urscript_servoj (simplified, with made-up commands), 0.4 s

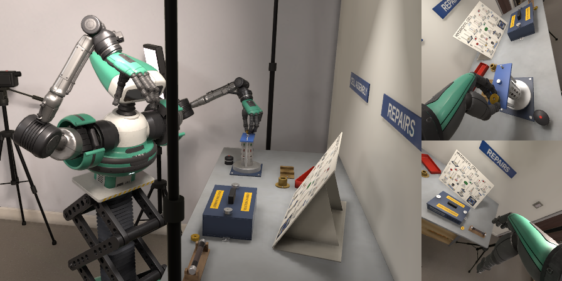R joints 127 51 -48 90 -85 115 -159, 434 -244 424, 0 -1 -100, 91 42 0, 96, tips 15 -12 123, 21 106 124, 4 106 125, -13 107 122, -28 104 102. L joints 109 127 -70 110 118 -86 -35, 281 530 173, 0 0 -100, -92 39 0, 18, tips 19 -29 124, 24 -64 126, 5 -60 125, -10 -43 56, -22 -42 51. Torso joints 172. Base. Camera 1279 -938 629, -62 74 -28, 77 64 1
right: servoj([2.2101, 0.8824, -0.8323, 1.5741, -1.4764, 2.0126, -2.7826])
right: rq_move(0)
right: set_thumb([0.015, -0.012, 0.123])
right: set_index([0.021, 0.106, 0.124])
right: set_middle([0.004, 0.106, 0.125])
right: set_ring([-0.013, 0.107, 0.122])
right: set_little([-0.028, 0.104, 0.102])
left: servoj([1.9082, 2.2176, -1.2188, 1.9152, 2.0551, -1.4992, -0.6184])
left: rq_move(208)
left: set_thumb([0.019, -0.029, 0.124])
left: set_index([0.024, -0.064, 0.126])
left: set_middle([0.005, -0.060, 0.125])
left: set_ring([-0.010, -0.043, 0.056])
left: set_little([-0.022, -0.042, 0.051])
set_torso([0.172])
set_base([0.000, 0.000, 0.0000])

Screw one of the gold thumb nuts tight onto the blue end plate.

right: servoj([2.2090, 0.8888, -0.8291, 1.5775, -1.4732, 2.0133, -2.7837])
left: servoj([1.9121, 2.0426, -1.2408, 1.7102, 2.2049, -1.7700, -1.0748])
left: rq_move(255)
left: set_thumb([0.009, -0.058, 0.112])
left: set_index([0.021, -0.048, 0.120])
left: set_middle([0.006, -0.051, 0.120])
left: set_ring([-0.010, -0.042, 0.056])
set_base([0.000, 0.000, -0.0008])
